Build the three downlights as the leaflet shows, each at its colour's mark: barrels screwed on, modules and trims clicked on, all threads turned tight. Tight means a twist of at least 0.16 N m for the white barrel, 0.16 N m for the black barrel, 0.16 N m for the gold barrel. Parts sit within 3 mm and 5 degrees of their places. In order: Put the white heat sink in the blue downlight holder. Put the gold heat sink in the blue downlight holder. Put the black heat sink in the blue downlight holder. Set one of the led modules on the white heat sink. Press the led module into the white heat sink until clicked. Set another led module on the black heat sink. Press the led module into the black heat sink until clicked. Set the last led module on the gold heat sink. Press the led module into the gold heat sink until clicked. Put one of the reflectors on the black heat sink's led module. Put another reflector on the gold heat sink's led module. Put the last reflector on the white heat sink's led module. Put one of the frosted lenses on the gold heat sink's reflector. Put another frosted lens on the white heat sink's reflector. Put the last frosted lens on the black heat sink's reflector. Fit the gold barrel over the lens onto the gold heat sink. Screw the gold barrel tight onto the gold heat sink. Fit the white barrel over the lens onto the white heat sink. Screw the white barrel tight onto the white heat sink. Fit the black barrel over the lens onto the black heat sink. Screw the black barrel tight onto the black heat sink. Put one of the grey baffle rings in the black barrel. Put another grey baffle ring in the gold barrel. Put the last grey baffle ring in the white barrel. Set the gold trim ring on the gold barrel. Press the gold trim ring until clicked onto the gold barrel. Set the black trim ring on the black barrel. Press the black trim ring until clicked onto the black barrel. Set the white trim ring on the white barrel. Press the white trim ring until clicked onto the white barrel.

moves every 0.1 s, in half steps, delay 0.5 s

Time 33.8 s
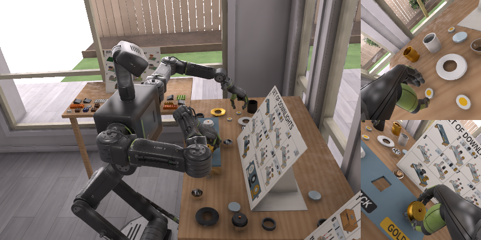C532 R514708523500600500599500516042t515517624i524575626m506574625r490543556l478542551e500661442 L566723632500600500401500511036t515478625i524428625m506428625r490460566l479461560e470657649

hold
Rt500518497
hold
hold
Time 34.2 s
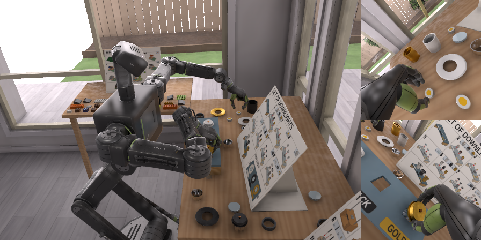C532 R514708522501600501599499516042t515517624i524575625m506574625r490543556l478542551e500662442 L566723632500600500401500511036t515478625i524428625m506428625r490460566l479461560e470657649

R499494498
R499488498
R499484498
R496484498
hold
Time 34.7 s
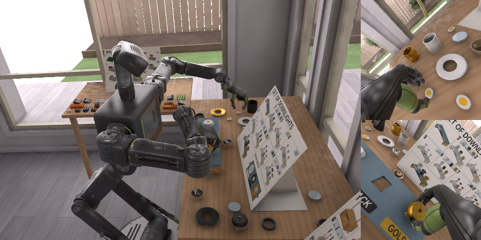C532 R514708523500600500599500516042t515517624i524575626m506574625r490543556l478542551e500662442 L566723632500600500401500511036t515478625i524428625m506428625r490460566l479461560e470657649

R497494500
hold
hold
R499498498
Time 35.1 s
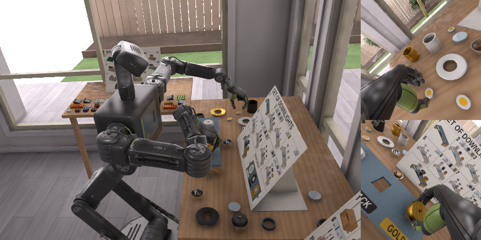C532 R514706523500600500599500516042t515517624i524575626m506574625r490543556l478542551e500660442 L566723632500600500401500511036t515478625i524428625m506428625r490460566l479461560e470657649

R498500501
R500504503
R498506501
R497506500
R499508498
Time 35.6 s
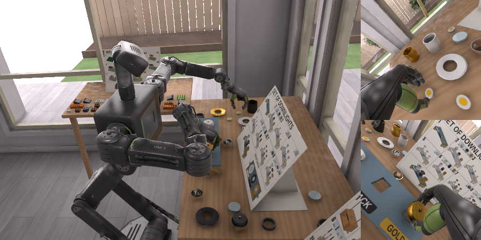C532 R514705523500600500599500516042t515517624i524575626m506574625r490543556l478542551e500660442 L566723632500600500401500511036t515478625i524428625m506428625r490460566l479461560e470657649

R499508498
R497508497
R496510498500498500500
R499496498500500500500
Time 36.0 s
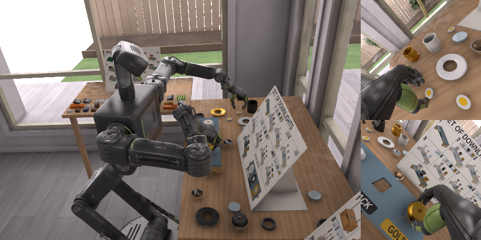C532 R514707523500600500599500516042t515517624i524575626m506574625r490543556l478542551e500661443 L566723632500600500401500511036t515478625i524428625m506428625r490460566l479461560e470657649

R497496500
hold
hold
Rt502518497i499491498
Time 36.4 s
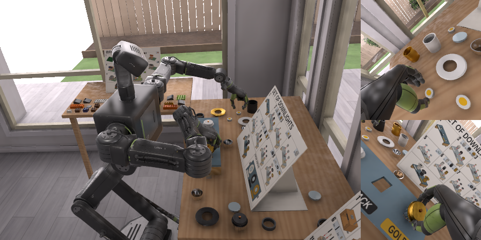C532 R514708523501600500599499516042t514517624i524574625m506574625r490543556l478542551e500662443 L566723632500600500401500511036t515478625i524428625m506428625r490460566l479461560e470657649

hold
hold
R497494500500498500500
R497488500
R499484498
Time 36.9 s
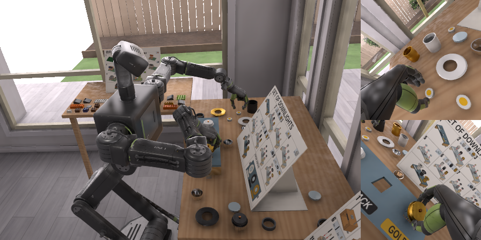C532 R514708523501600500599499516042t514517624i524575626m506574625r490543556l478542551e500662443 L566723632500600500401500511036t515478625i524428625m506428625r490460566l479461560e470657649

R499484498
hold
hold
hold
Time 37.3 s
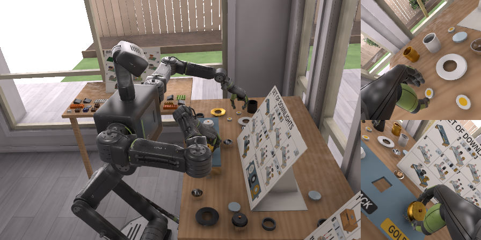C532 R514707523500600500599499517042t515517624i524575625m506574625r490543556l478542551e500662443 L566723632500600500401500511036t515478625i524428625m506428625r490460566l479461560e470657649

R497498497496502498500
R496500498488508495500
R496504498486508493500
R496506498
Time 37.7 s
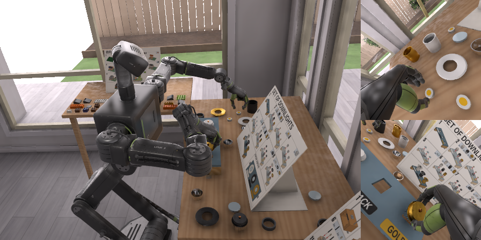C532 R514705523501600500599499517042t515517624i524575625m506574625r490543556l478542551e500661443 L566723632500600500401500511036t515478625i524428625m506428625r490460566l479461560e470657649

R496506498
R497508497
R499508498
R499508498
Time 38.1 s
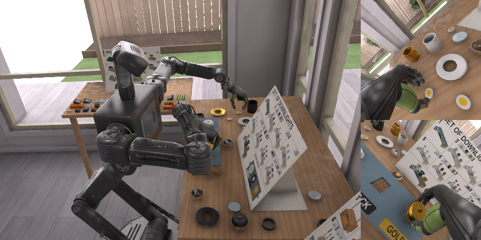C532 R514706523503600495599498513042t515517624i524575625m506574625r490543556l478542551e502659447 L566723632500600500401500511036t515478625i524428625m506428625r490460566l479461560e470657649

R497508500
R497508500
R499506498
R499506498
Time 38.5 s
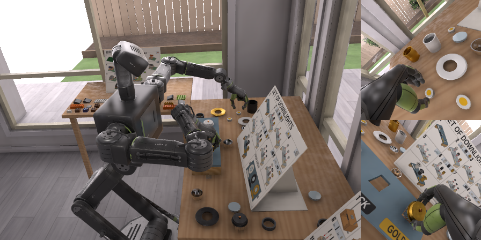C532 R514708523504600493599497513042t515517624i524575625m506574625r490543556l478542551e502660447 L566723632500600500401500511036t515478625i524428625m506428625r490460566l479461560e470657649

R496508498
R497508500
R499506498
R499506498
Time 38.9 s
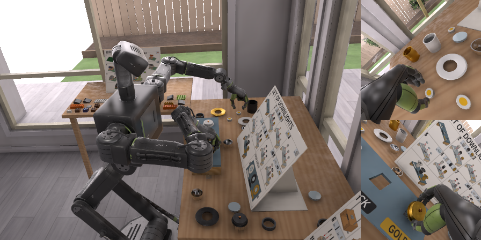C532 R514710523503600493599497513042t515517624i524575625m506574625r490543556l478542551e502662447 L566723632500600500401500511036t515478625i524428625m506428625r490460566l479461560e470657649

R496508498
R497508500
R499506498t501509499i499496499m500497499
R499502498t501500500i500499500m500499500
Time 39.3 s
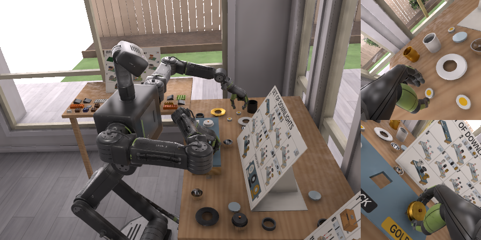C532 R514712523503600493599497513042t515517624i524575625m506574625r490543556l478542551e502663447 L566723632500600500401500511036t515478625i524428625m506428625r490460566l479461560e470657649

Rt500498500i500502500m500502500
R497498500t500496500i500504500m500504500
Rt499496500i500506500m500506500r500499502l500499501
Rr500497503l501497503
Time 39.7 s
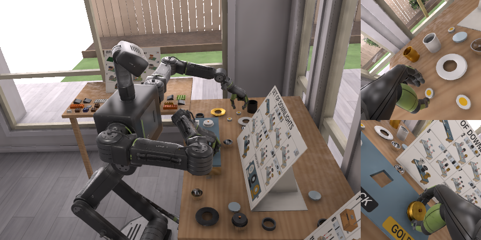C532 R514714523503600493599498513042t515517624i524575625m506574625r490543556l478542551e501664447 L566723632500600500401500511036t515478625i524428625m506428625r490460566l479461560e470657649

Rt499499500r500498506l501498506
Rr500499504l501498505
Rl500500502
Rr500500502l500500502
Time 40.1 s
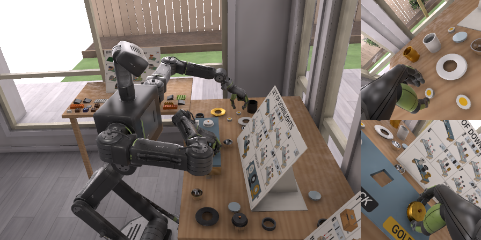C532 R514715523503600493599497513049t516514625i524578625m506577625r490543556l478542551e501664447 L566723632500600500401500511036t515478625i524428625m506428625r490460566l479461560e470657649

hold
Rr500500502l501499502
Rr500500502l500500502
R497490497i500501500m500502501r500500502
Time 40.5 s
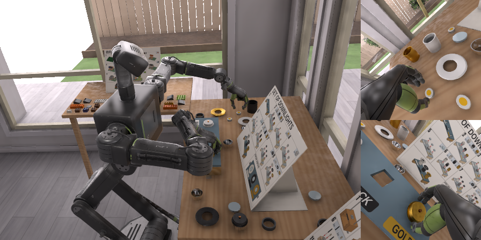C532 R514715523503600493599497513054t515512625i524581625m506581625r490541562l478539556e501664447 L566723632500600500401500511036t515478625i524428625m506428625r490460566l479461560e470657649

R497474497504500502500r500500502l500500501
R501468486505500503500
R507472465505502503500r500500501e489484462
R513482436504504502500e478486435
R521490408504508502500e463492405
R525498386505512503500e445502394
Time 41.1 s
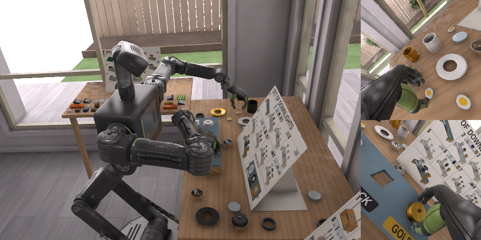C532 R514712523503600494599498513055t515512625i524582625m506582626r490540565l478539559e501663447 L566723632500600500401500511036t515478625i524428625m506428625r490460566l479461560e470657649

R528500376505514503500e430500386
R526504371504516502500
R528504373501518502500
R528506373500520500500
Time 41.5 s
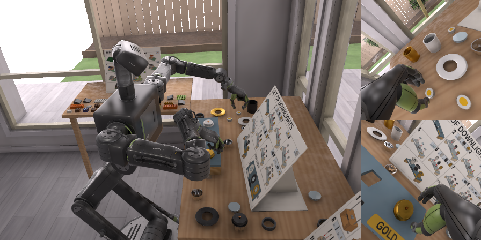C532 R517709511501600497600499509055t515512625i524582625m506583626r490540566l478539559e496661432 L566723632500600500401500511036t515478625i524428625m506428625r490460566l479461560e470657649

R528506373500520500500
R528508373500518500500e420496445
R528508373500516500500e424496455
R528506376499516498500e432496464 Le500502500
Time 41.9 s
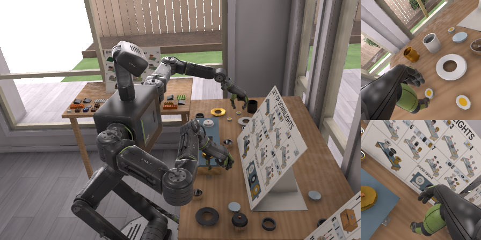C532 R523709484499600500600501498055t515512625i524582625m506583626r490540566l478539559e480662409 L566723632500600500401500511036t515478625i524428625m506428625r490460566l479461560e470657649

R524506384499514498500e441498472
R518506405500508500500e453500480
R515500432
R507500459499502498500
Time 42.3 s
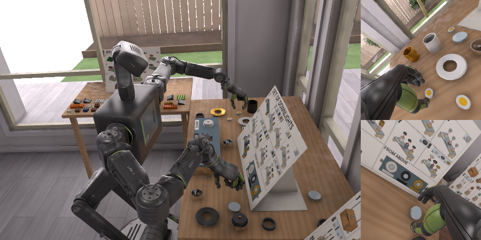C532 R530711456499600500599501484055t515512625i524582625m506583626r490540566l478539559e462662396 L566723632500600500401500511036t515478625i524428625m506428625r490460566l479461560e470657649

R501500483
hold
hold
hold
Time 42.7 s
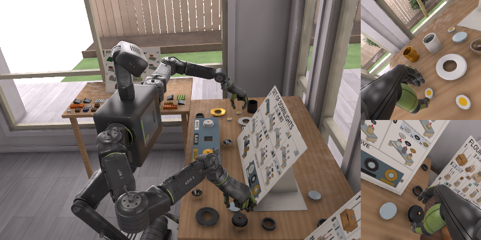C532 R535713436499600500597501478055t515512625i524582625m506583626r490540566l478539559e452661392 L566723632500600500401500511036t515478625i524428625m506428625r490460566l479461560e470658649

hold
R499500498
hold
hold
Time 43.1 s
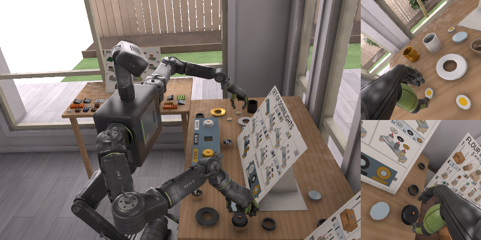C532 R535713434500600500597500477055t515512625i524582625m506583626r490540566l478539559e451662391 L566723632500600500401500511036t515478625i524428625m506428625r490460566l479461560e470658649

hold
R494512500
R494524500
R494534500
R496538498t500505500i500495500m500494500
R497534497
R499522498i500495500m500494500
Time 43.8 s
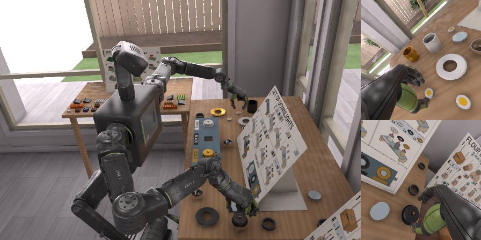C532 R535714434500600500597500477056t515512625i524582625m506583626r490540566l478539559e451662391 L566723632500600500401500511036t515478625i524428625m506428625r490460566l479461560e470658649

R499510498t500504500i500495500m500494500
Rt500499500i500495500m501494500
Ri500495500m501499500
Rt501505499i499499500m500498499
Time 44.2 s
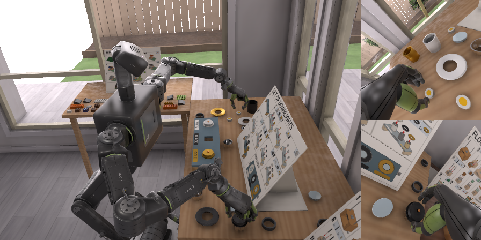C532 R535722434500600500597500477048t515515625i524579625m506578626r490540566l478539559e451665392 L566723632500600500401500511036t515478625i524428625m506428625r490460566l479461560e470658649

Rt501514498i499497499m500496498r500500498l501501498
Rt502520497i499494499m500492498r500500497
R496500498i499493499m500491498l501500497
R497488500i499492499m500489498r500500497l500500498
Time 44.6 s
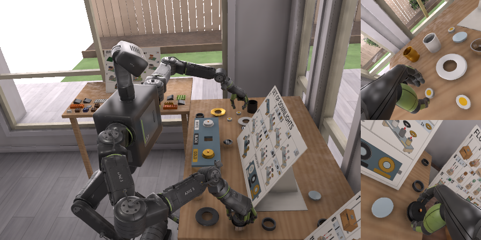C532 R535722434500600499597500477046t515514625i524575626m506575626r490540566l478539559e451666392 L566723632500600500401500511036t515478625i524428625m506428625r490460566l479461560e470658649

R498472501i499491498m500489497r500500497l500500498
R498448510501496502500l500500498
R494434524500490500500r500500497l501501498e504472499
R491434545500486500500e517470504
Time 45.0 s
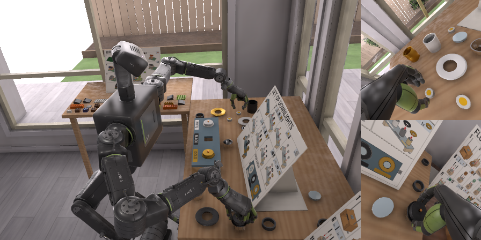C532 R535722434500600499597500477044t515517624i524575625m506577626r490540563l479540557e451666392 L566723632500600500401500511036t515478625i524428625m506428625r490460566l479461560e470658649

R489440567500480500500t501518497i499492499r500501497l500501498e525476507
R483450591500472500500e540478516
R483456609500466500500
R480470620501460502500r499501498l500501498
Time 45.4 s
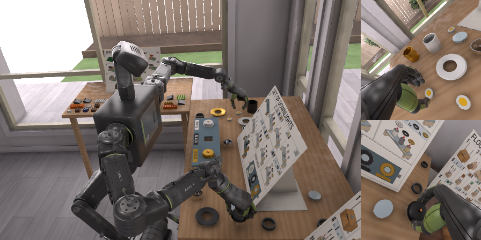C532 R534714437499600500598500480043t515517624i524575625m506576626r490540560l479540555e452662392 L566723632500600500401500511036t515478625i524428625m506428625r490460566l479461560e470657649

R478474627503456500500
R476484629501452502500
R479486629500450500500e573488554
R479490632502450499500e572488559 Le500498500
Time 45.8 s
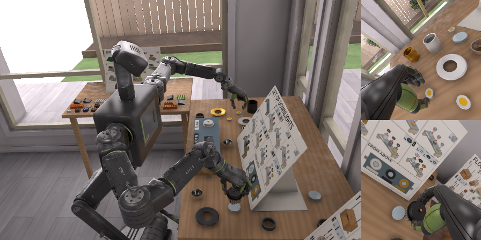C532 R531703455499600499600501500043t515517624i524575625m506576626r490541558l479541553e460657395 L566723632500600500401500511036t515478625i524428625m506428625r490460566l479461560e470658649

R478492630503450500500
R478492630503450500500
R476494629502452499500
R478494630502452499500
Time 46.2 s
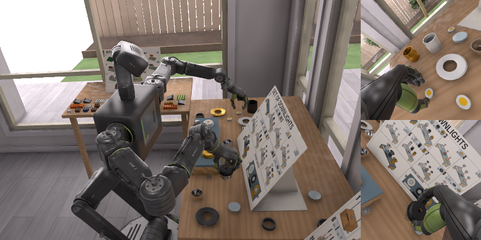C532 R527699483499600499594501534043t515517624i524575625m506576626r490542556l478542551e475656404 L566723632500600500401500511036t515478625i524428625m506428625r490460566l479461560e470658650

R478496630500456500500e558494601
R478500630501460502500e551496604
R478504627503464500500e542502609
R480510615502470499500
